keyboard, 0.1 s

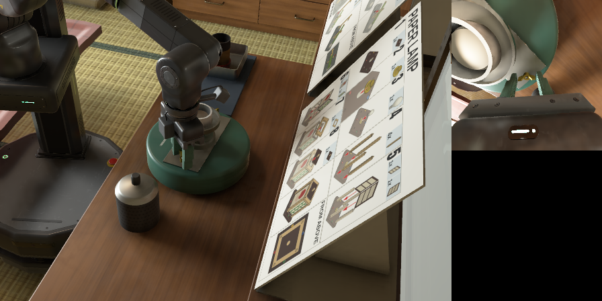R -55 767 809, 0 100 0, 48 0 -88, 40. Camera 849, 3 68 74, 100 -5 0

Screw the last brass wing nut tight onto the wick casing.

> d1 q1 z8
